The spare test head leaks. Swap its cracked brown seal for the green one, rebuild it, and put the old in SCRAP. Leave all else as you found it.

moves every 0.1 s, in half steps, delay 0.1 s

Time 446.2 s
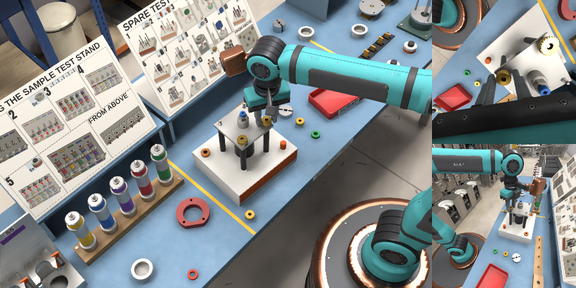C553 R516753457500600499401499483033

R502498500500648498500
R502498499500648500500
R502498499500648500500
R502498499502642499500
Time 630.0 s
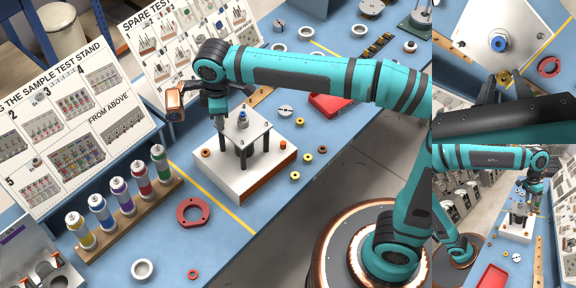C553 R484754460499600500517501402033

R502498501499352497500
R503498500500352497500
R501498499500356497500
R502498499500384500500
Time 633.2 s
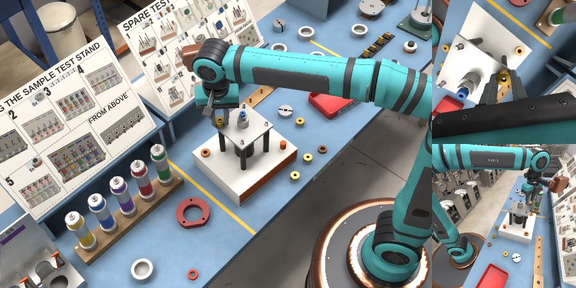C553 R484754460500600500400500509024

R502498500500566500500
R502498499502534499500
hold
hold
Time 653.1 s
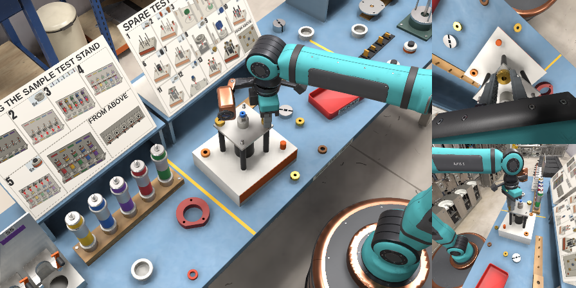C553 R516752457500600500498500400024

R502498500500648500500
R502498499500648500500
R502498499500648500500
R501498498500650500500
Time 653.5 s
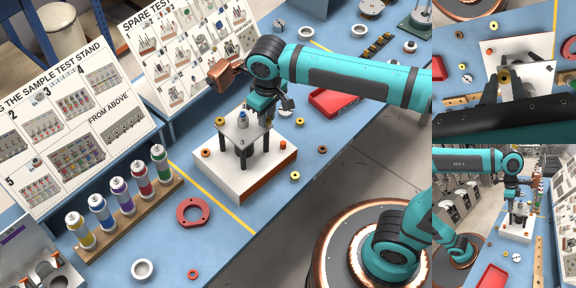C553 R516752457500600500425500434024

R501498498500650500500
R501498498500650500500
R502498498500648500500
R502498500500648500500
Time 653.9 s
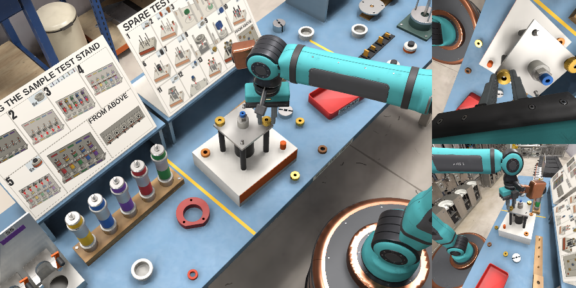C553 R516752457500600500401500512024

R502498499500648500500
R502498499500648500500
R501498499499644499500
R501498498498616499500
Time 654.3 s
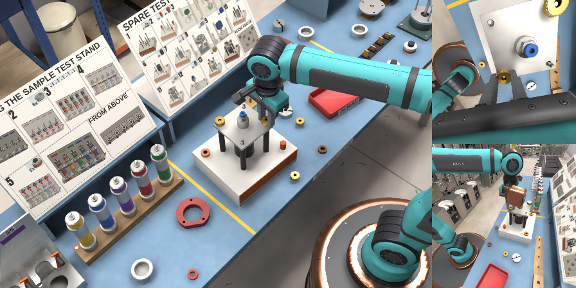C553 R516753457499600500442500582024

R501498498500584500500
R500498498500546500500
hold
hold
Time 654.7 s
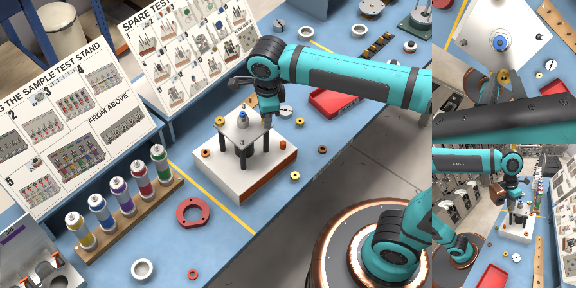C553 R516753457500600500493500600024

hold
hold
R502498500500500500515
R502498500500500500509
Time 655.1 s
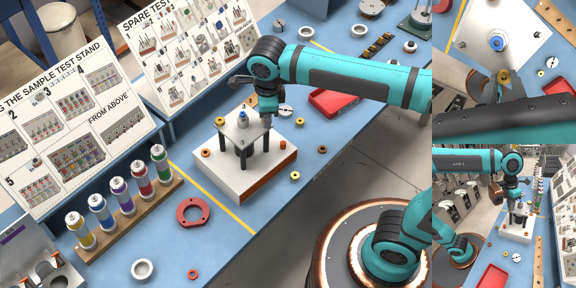C553 R516753457500600500496500600024

hold
hold
R502498498500492500500
R502498498500454500500
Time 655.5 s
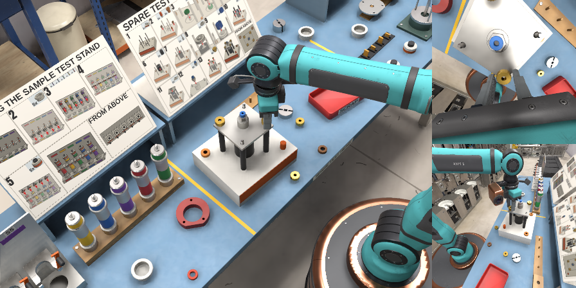C553 R516753457500600500496500600033

R502498498500408500500
R502498498500374500500
R500498498500358500500
R501498498500354500500
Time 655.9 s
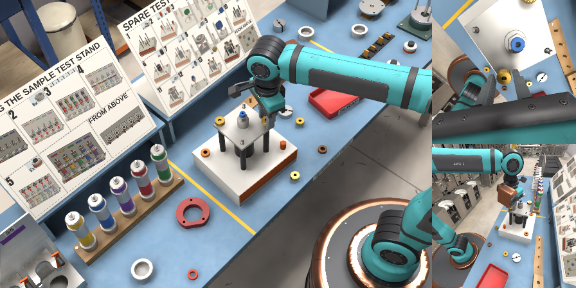C553 R516753457500600500450500587033

R501498498500352500500
R503498500501350501500
R503496501501350502500
R502496499501350502500
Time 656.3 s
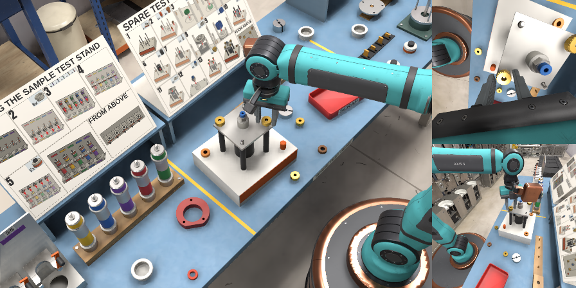C553 R516753457501600500402501521033

R502498500500352502500
R502498500500352502500
R503498499499352502500
R501498498500352500500
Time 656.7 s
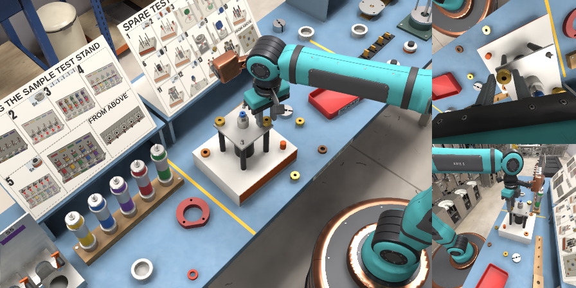C553 R516752457500600500419500442033

R501498499500352500500
R502498499500352500500
R502498499498352501500
R502498500498352500500
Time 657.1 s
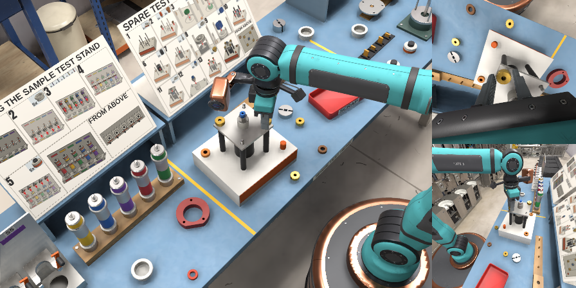C553 R516752457500600501488501401033

R502498500498350500500
R502498500500350500500
R503498499501352498500
R501498498501352498500
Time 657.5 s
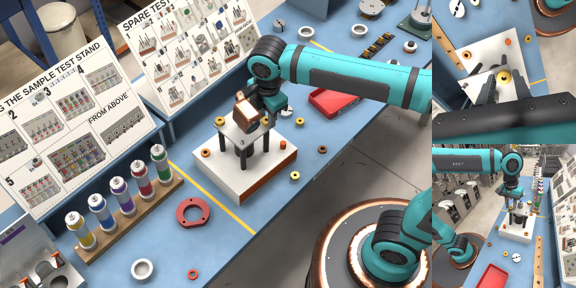C553 R516752457499600500566501425033

R501498499500352497500
R502498499499352498500
R502498499499352498500
R502498500500352500500
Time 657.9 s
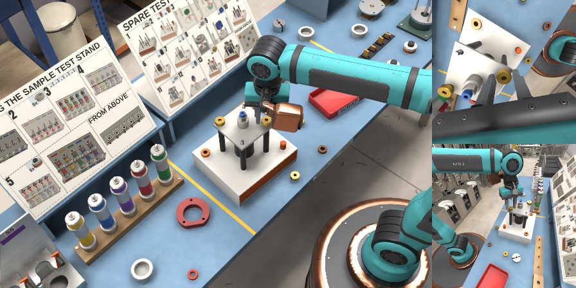C553 R516752457500600500600500498033

R502498500500358500500
R502498501500388500500
R501498498501426498500
R501498498
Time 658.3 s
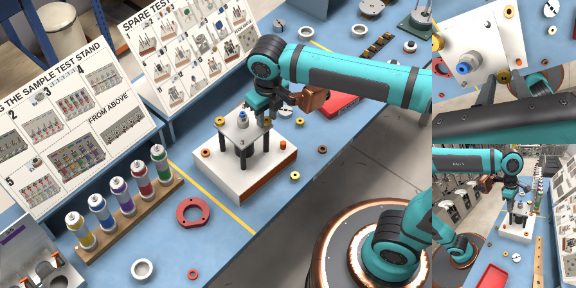C553 R516752457499600499575501566033

hold
hold
R501498499500500500467
hold
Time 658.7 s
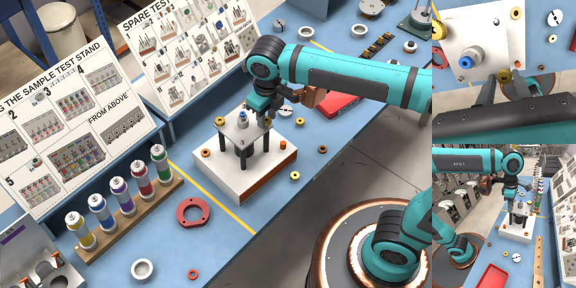C553 R516752457500600500568500573033

hold
hold
R501498499500506500500
R501498499500546500500
R501498499500590500500
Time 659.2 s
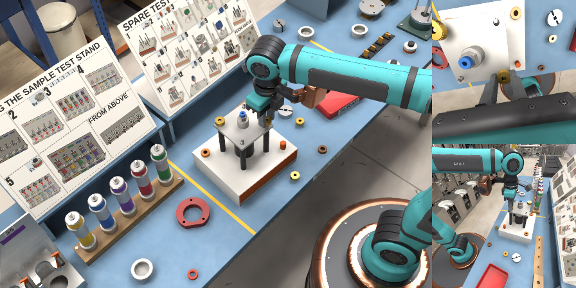C553 R516752457500600500569500573024

R501498499500626500500
R501498498500642500500
R501498498500648500500
R502498499500648500500
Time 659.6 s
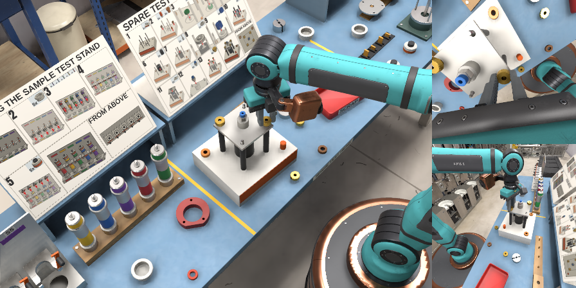C553 R516752457500600500597500523024

R502498500500648500500
R502498500500648500500
R502498499500650500500
R502498499500650500500
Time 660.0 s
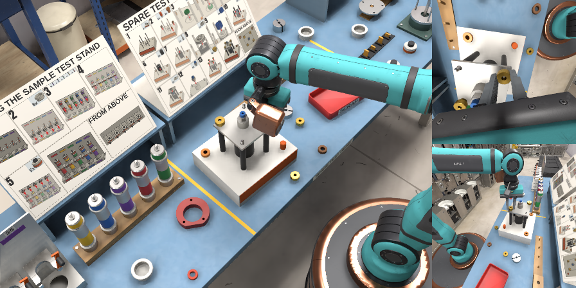C553 R516753457500600500583500444024

R501498499500648500500
R501498498500648500500
R501498498500648500500
R502498498500648500500
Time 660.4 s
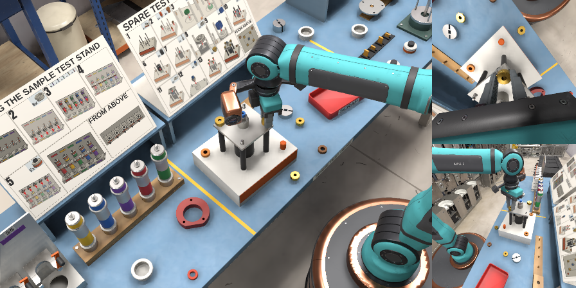C553 R516753457500600500513500401024

R502498500500648500500
R502498499500648500500
R502498499500650500500
R502498499500650500500
